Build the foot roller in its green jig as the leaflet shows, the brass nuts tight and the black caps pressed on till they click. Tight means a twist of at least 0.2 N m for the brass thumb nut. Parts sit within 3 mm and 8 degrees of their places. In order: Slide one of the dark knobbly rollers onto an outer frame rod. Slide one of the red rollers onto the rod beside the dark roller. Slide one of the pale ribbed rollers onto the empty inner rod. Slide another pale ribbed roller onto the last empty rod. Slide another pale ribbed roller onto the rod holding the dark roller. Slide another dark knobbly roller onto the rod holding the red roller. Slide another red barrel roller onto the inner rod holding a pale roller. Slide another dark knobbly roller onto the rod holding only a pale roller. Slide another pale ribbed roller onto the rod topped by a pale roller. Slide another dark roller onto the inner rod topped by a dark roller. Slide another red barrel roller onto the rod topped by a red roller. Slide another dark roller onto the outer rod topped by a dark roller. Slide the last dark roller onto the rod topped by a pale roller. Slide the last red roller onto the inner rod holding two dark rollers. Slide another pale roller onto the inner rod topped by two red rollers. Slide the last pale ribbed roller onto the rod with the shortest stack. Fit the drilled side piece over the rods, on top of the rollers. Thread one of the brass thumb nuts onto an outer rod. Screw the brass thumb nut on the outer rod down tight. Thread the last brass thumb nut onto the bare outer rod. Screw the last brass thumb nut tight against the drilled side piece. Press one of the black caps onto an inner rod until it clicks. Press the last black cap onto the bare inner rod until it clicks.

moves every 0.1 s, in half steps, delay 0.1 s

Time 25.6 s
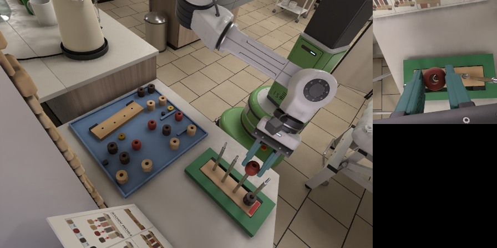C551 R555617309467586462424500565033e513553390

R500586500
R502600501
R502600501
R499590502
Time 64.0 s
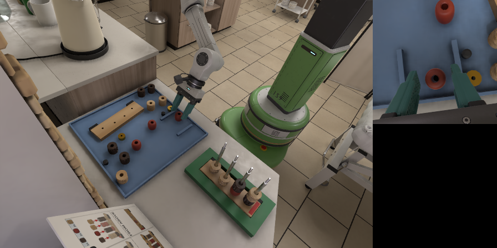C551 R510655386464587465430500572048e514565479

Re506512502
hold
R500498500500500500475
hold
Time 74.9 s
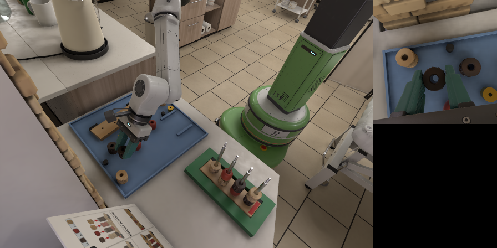C551 R466642336464586465431500572033e500550430

R551404494
R566412493
R573418492
R582424491e499442496
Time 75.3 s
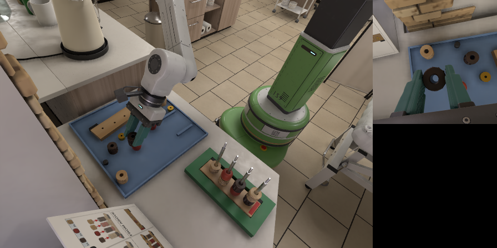C551 R477625335464586465430500572033e499539433

R588432491
R595444489
R599456488
R606466488
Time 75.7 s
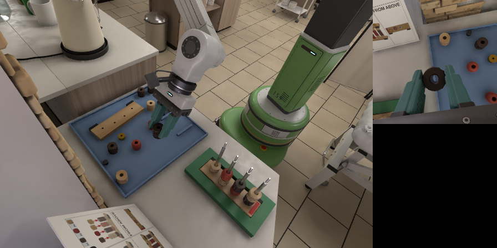C551 R499610332464586465430500572033e499528430

R608478489
R610488488
R610496488e512508436
R608502489e513508433
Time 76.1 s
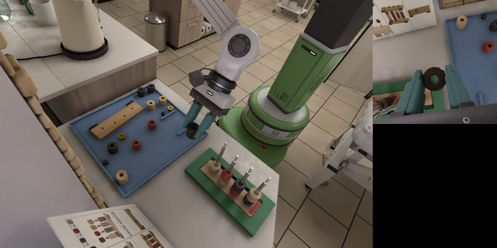C551 R519607330464586465431500572033e500528423

R599502490
R579500492
R558502493
R531502496
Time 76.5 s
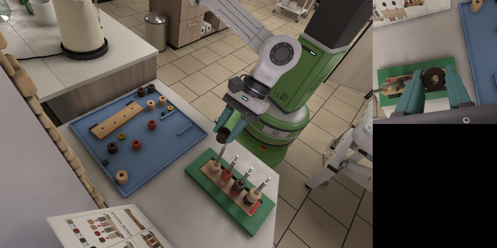C551 R539608328464586465431500572033e503531407

hold
hold
hold
R500514500
R499530502
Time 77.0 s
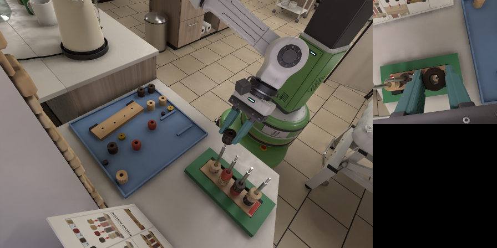C551 R540608328464587465431500572033e504532406

R499540502
R500544500
R502548501
R502552501
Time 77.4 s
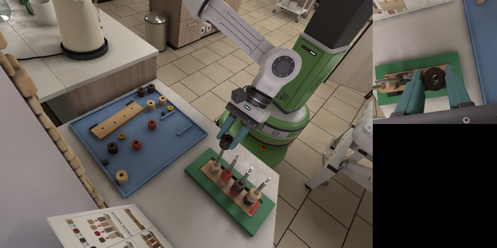C551 R540616328464587465431500572033e504538406

R500564500
R500578500
R500580500
R502572501
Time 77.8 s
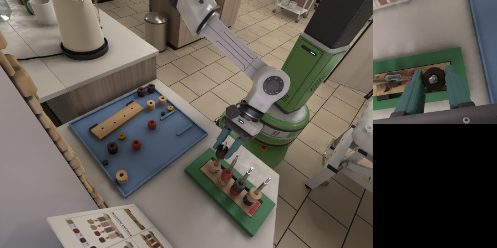C551 R540629328464587465431500572033e505548405

R502554501
R502538501500500500510
R499520502501500498506
hold
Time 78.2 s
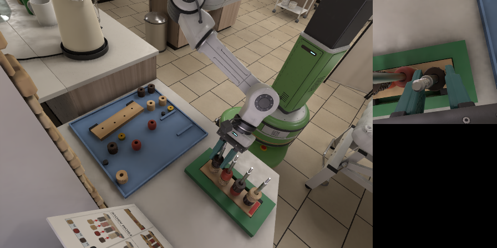C551 R540642328464587465431500572033e507557404

hold
hold
hold
hold
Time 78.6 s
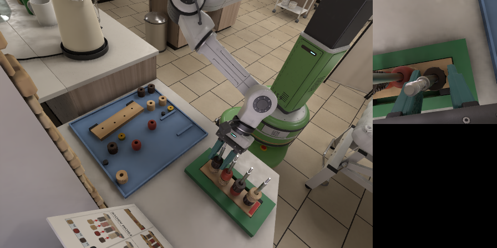C551 R540643328464587465431500572039e507557404

hold
R516490514e499492497
R534478531
R544468545
R543468553500500500509
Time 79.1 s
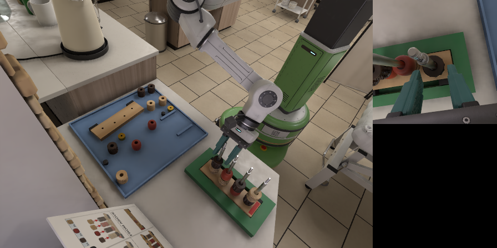C551 R545640332465587465431500572039e507556404

R517478555
R483492553
R444504544
R417512532
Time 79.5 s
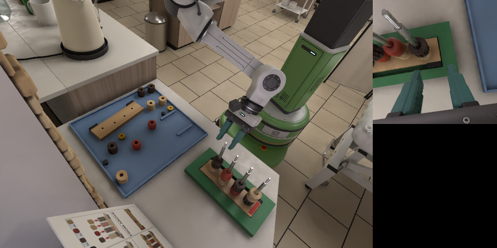C551 R546636344465587465430500572039e505554411

R401514503
R397512479
R395510461e494498534
R396510459e498506525
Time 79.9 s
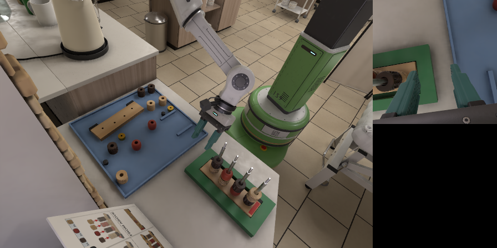C551 R525639343464587465430500572048e501549422

R396512459
R396510457
R396510457
R398510458e503510484
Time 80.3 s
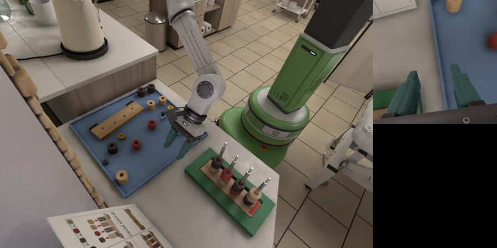C551 R503642334465587466431500572048e500548425

R398510458e505520485
R398512460e507516475
R400510459
R408510461e511514462
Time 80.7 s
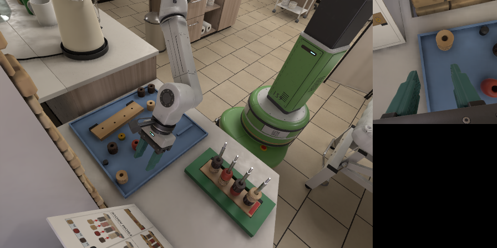C551 R478645324465587465431500572048e502550418

R426508470e512526470
R448506480e510522478
R474504489
hold
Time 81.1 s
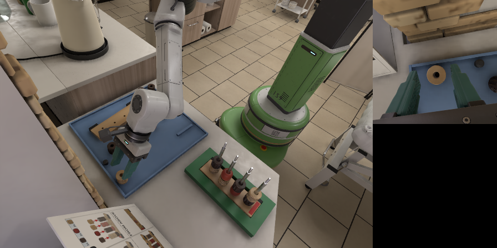C551 R466646319465587465430500572048e504554413

R500498500
hold
hold
R503522499
R503544499
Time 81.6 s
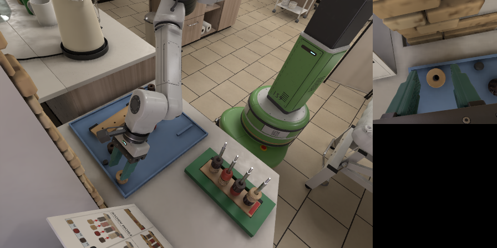C551 R466646319465587465431500572048e504554413

R503552499
R500542500499500502500
R500526500
hold
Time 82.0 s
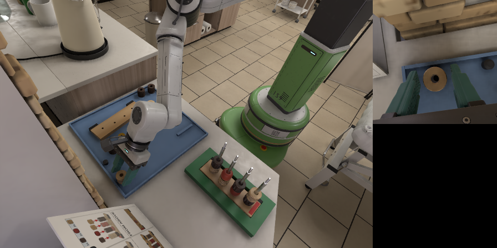C551 R466656319464587465431500572048e506561410

hold
R500500500500500500475
hold
hold
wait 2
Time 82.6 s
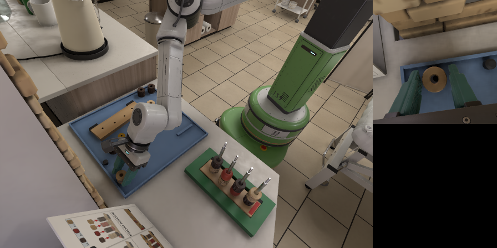C551 R466657319464587465431500572038e507562410

hold
hold
hold
R502474501
R502448501
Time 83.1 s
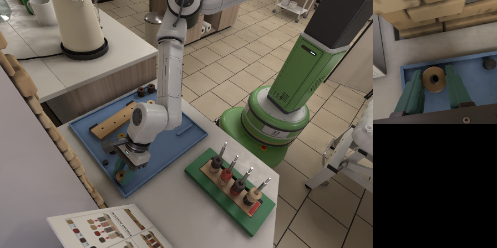C551 R466656319464587465431500572033e507562410

R504420499
R516408497
R538406494e483428517
R558412491e488434511
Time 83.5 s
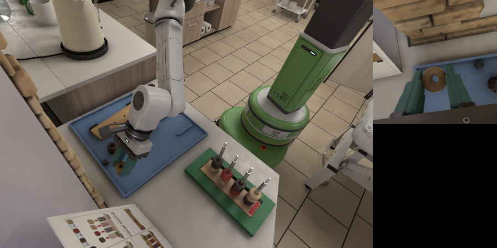C551 R468639318464586465431500572033e503552414

R572418487e492442504
R579424487e496448499
R586430486e500452494
R590436485e501458485
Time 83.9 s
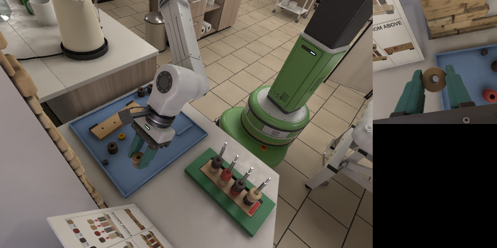C551 R486620315464586465430500572033e501537415

R594444484e505464479
R597450483
R601462483
R603470483
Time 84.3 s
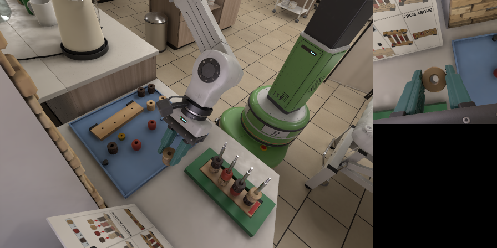C551 R504611313464587465431500572033e502532411

R608478483
R608488481e522496442
R608494481e526498437
R608500483
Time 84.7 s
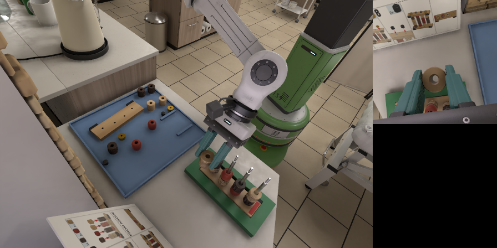C551 R526607309464587465431500572033e506530401

R610502483
R610502483
R606502482
R599502484
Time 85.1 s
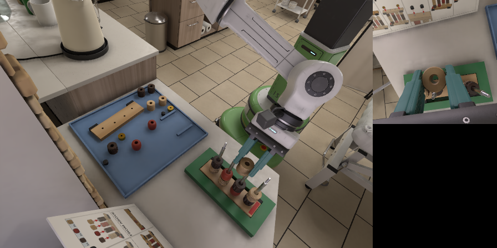C551 R552608305464587465431500572033e515533384

R579502487e538504447
R556500492
R527500495
hold
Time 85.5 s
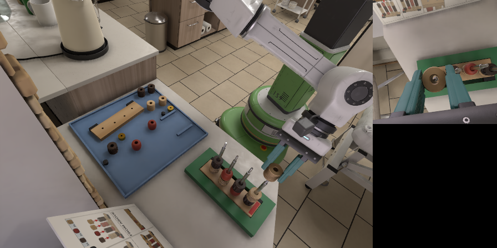C551 R564608303464587465430500572033e521534376

R500500500
hold
hold
R500516500
R502532501
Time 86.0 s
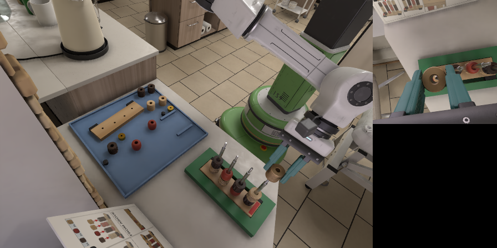C551 R565609302464587465431500572033e522535375

R502542501
R502544501
R500548500
R500552500
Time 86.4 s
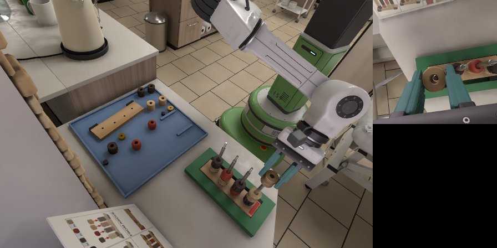C551 R565618302464587465431500572033e523541374

R502562501
R500566500e510538497
R500556500
R500540500500500500510
